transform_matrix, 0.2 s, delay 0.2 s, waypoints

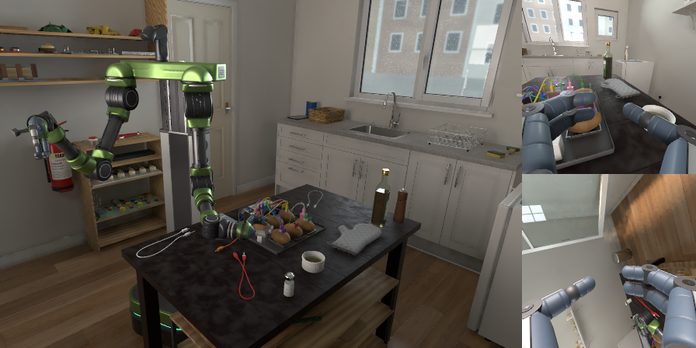R 672 -32 1223, 56 64 -52, -39 -36 -85, 34, tips 0 -26 129, 12 24 131, -12 25 131. L 240 655 907, -79 62 0, 61 79 -7, 34, tips 0 26 129, 12 -25 131, -12 -25 131. Base. Camera 1423 1115 1549, -87 -37 -32, -40 92 2
right matrix: 0.733 -0.389 0.558 0.672 -0.678 -0.356 0.643 -0.032 -0.051 -0.850 -0.525 1.223; gripper: 0.034; thumb: 0.000 -0.026 0.129; index: 0.012 0.024 0.131; middle: -0.012 0.025 0.131
left matrix: 0.047 0.615 -0.787 0.240 0.057 0.785 0.616 0.655 0.997 -0.074 0.002 0.907; gripper: 0.034; thumb: 0.000 0.026 0.129; index: 0.012 -0.025 0.131; middle: -0.012 -0.025 0.131
base: 0.000 0.000 0.000

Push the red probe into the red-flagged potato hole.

right matrix: 0.733 -0.392 0.556 0.672 -0.678 -0.362 0.640 -0.033 -0.049 -0.846 -0.531 1.223; index: 0.012 0.024 0.130; middle: -0.012 0.026 0.131
left matrix: -0.104 0.546 -0.831 0.247 0.133 0.836 0.532 0.649 0.986 -0.056 -0.160 0.885; gripper: 0.035; thumb: 0.000 0.027 0.129
